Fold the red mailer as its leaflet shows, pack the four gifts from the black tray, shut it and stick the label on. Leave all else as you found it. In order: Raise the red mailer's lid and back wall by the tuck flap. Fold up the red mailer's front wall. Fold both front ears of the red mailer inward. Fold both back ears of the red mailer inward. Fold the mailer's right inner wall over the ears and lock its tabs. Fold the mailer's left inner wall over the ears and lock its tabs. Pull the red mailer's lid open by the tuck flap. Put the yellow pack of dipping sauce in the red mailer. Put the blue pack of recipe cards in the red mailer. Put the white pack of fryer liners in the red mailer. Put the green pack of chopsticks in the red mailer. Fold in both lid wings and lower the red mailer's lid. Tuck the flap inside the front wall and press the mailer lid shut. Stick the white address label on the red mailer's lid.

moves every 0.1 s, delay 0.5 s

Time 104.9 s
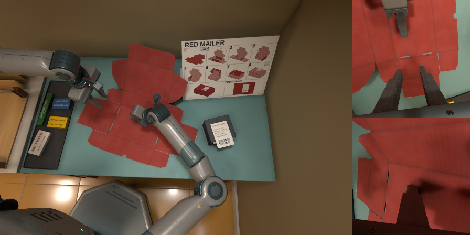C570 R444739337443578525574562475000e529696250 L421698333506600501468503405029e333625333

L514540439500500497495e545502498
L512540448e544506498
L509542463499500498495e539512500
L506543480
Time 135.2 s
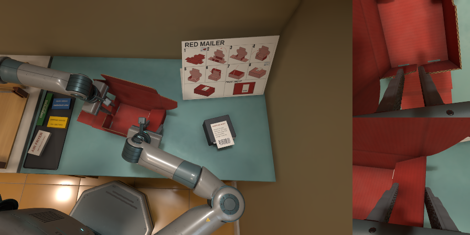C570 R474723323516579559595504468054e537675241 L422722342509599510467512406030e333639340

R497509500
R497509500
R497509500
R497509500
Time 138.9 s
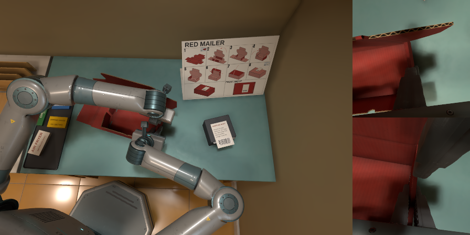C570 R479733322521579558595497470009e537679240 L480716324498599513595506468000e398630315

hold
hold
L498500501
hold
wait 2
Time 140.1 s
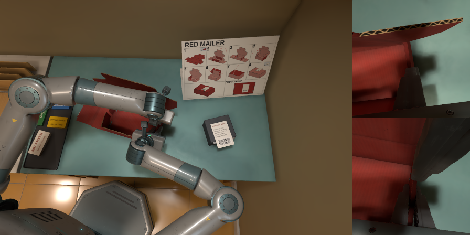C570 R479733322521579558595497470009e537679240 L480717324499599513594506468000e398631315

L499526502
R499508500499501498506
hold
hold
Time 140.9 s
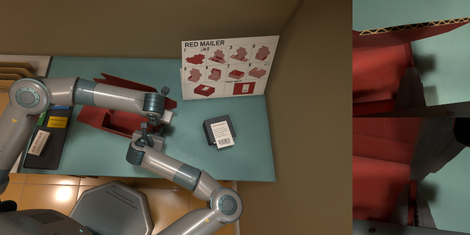C570 R479734322522578558595497469011e537681240 L480719325499599513595505469000e398633317

hold
L499515502
L498504502e500496498
L493483504
L483464506
L462460511500500499500
L443473513498500499500e445476520
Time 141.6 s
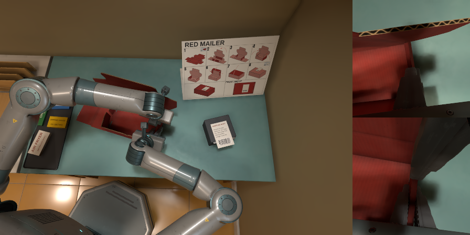C570 R479734322521578558595496470010e537681240 L480719325499599512595505469000e398633317

L430490516497500499500e435483526
L427497518497500499500e431489525
L426499517496500499500e430494523
L426499518
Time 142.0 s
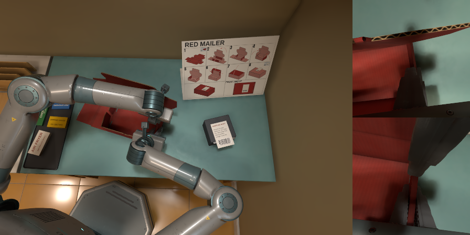C570 R479735322521579558595497469011e537681240 L478715326499599512595505468000e395630316

L426500518496499500500
L426500518e430505513
L427500518496500500500e430507509
L427500517497500500500e430508505
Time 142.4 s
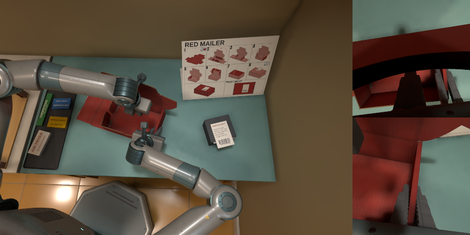C570 R478735322522578558595496469010e537681240 L454708332501600510595503468000e367621326

L427499517496500500500e430511502
L427499517497500500500e431514499
L427502518497500500500e433518496
L429507518497500500500e436521494
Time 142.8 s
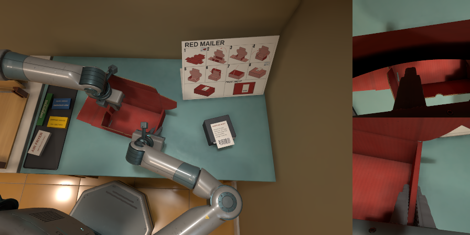C570 R478735322522578558595496469010e537681240 L431708338502600506595501469000e347621330

L436522516e445526495
L446538514498500501500e457530498
L461551509499500501500e470539505
L474556507e480543509
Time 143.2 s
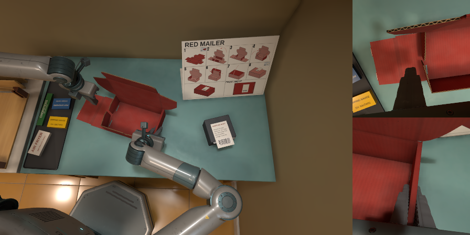C570 R478735322522578558595496469010e537681240 L402708346503600502595498468000e315626331

L485554504
L492546501
L496529500
R501501499 L499514499
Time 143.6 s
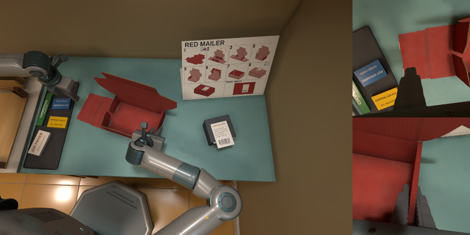C570 R478735322522578558595496469010e537681240 L383715351503600499595497468000e300633329

hold
hold
hold
hold
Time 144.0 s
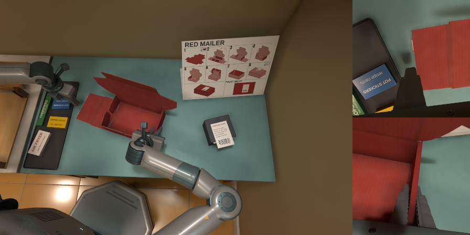C570 R478735322522578558595496469010e537681240 L375734353502600499595497469000e294646332

hold
L501499499
L502498498
hold
hold
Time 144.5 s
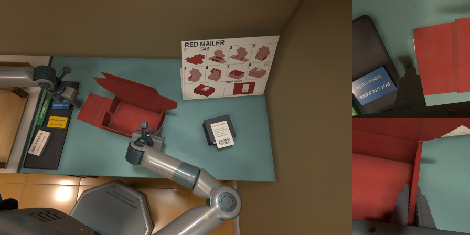C570 R478735322522578558595496469010e537681240 L375737353502600499595497469000e294647333

hold
L500505503
L499510506500501500500
L500511505
L502508502
L506504498
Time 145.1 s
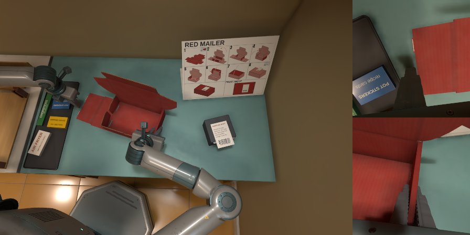C570 R478735322522578558595496469010e537681240 L376737353502600499595497469000e294647333

L509503497
L509502496
hold
L504499497
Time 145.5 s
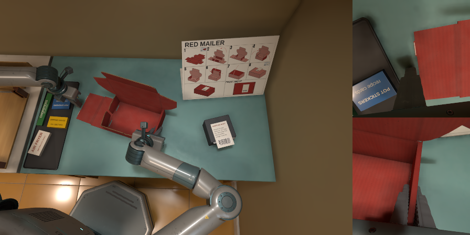C570 R478735322522578558595496469010e537681240 L375740355502600499595497468000e295649334

L503495498
L506483497e502490498
L509469496
L516461493
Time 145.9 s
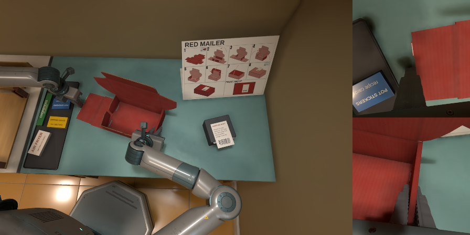C570 R478735322522578558595496469010e537681240 L377740355501600500595498468000e297649334

L523460490
L531465488
L533473488
L513492494
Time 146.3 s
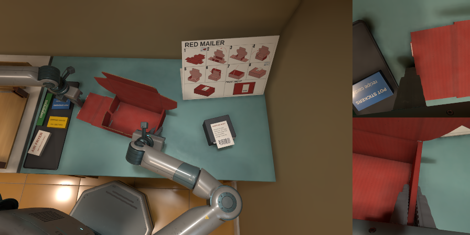C570 R479735322522578558595496469010e537681240 L378738354502600499595498468000e297648334

L486513503e488509499
L465536510e472522497
L461548511e471528498
L473542507
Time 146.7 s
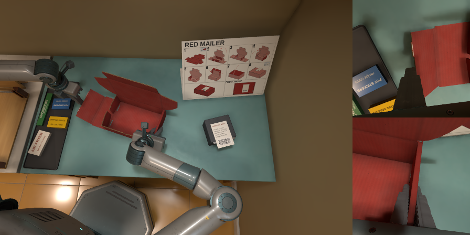C570 R479735322522578558595496469010e537681240 L386723351501600499595498468000e304639334

L486527503
L496511500
hold
hold
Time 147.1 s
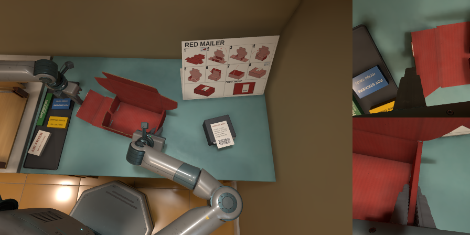C570 R479735322522578558595496469010e537681240 L379732354502600499595498468000e298644333

hold
L502501500500501499500
L504502501499501497500
L506504499498501494500
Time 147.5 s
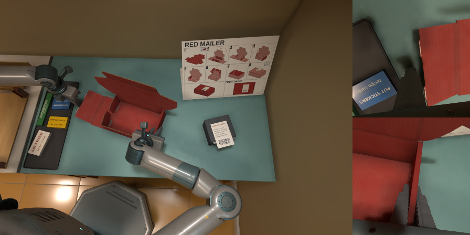C570 R478735322522578558595496469010e537681240 L376739355502600499595497468000e295648333

L508502498498500491500
L513491502501499488500
L518477508506498486500
L523470505509498486500
L523471497511497487500e486494491
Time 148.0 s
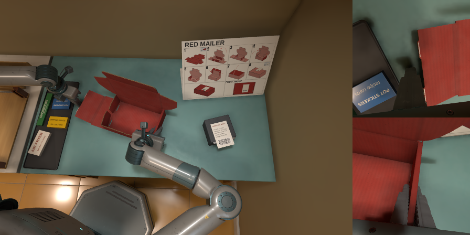C570 R478735322522578558595496469010e537681240 L376739355505600498594495467000e295649333

L522473491512497488500e489492491
L522470489513496489512
L534452486513495487500
L546437482513495484525
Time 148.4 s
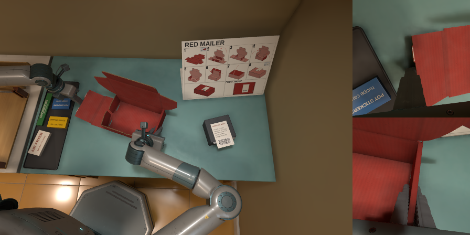C570 R479735322523578558595496469011e537681240 L382734357521598502593481468000e288651331

L548452482513494479500e505490499
L541483483511493476523e498509502
L533512486508492474500
L533523485506493476516
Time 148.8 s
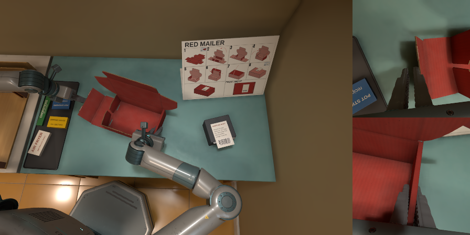C570 R479735322522578558595496469010e537681240 L390723354534592518591473469012e285647328

L544519482507495486500
L554510478508496498497e573503535
L550507481508498509500e588482531
L536509486508499517487e586471520
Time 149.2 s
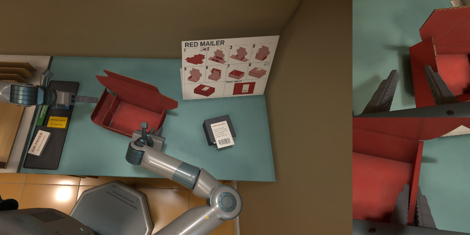C570 R479735322522578558595496469010e537681241 L404712349551579533585457471057e286645328

L517512493508500522500e575469509
L506514497508500523500e566472503
L503511498506500517500
hold
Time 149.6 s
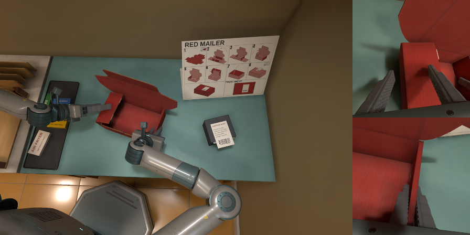C570 R478735322522579558595496469010e537681240 L420717343560568543580447472070e296654335

hold
hold
L500502499499501499500
hold
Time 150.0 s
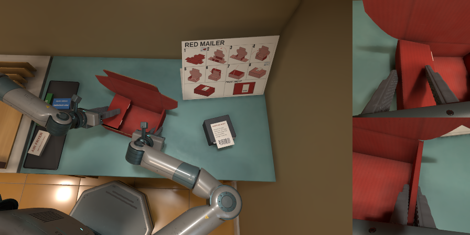C570 R479735322522578558595496469010e537681241 L426721341540576552591474468059e328641340

hold
L500507500501500505500
L499512500503500511490
L498516500504500513500
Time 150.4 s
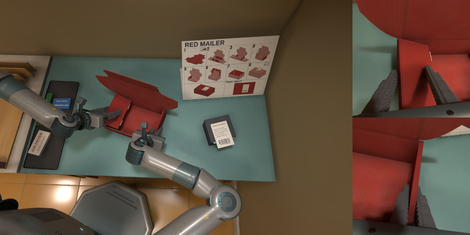C570 R479735322523578558595496469010e537681240 L426722340538576553592477468059e330640340

R499497500499500499500 L498517500503501512487
R497483501498501499500 L496518501502501510500
R495464502495502500515 L495516501502501509490e519501500
R494443500489502503500 L492514502502500509486
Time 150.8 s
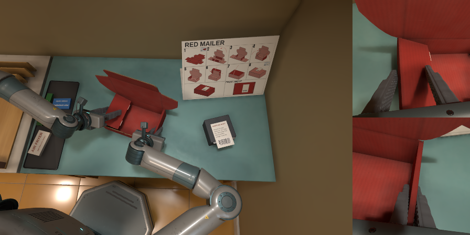C570 R479735322523578558595496469011e537681240 L426724341533577554593482468052e334640340

R491430497483502506507 L490512503502500508490
R484431498480501507500 L488511503501500506485
R470441504480501507496 L488512503500500503490
R452462516483500506500 L491510502500500502490
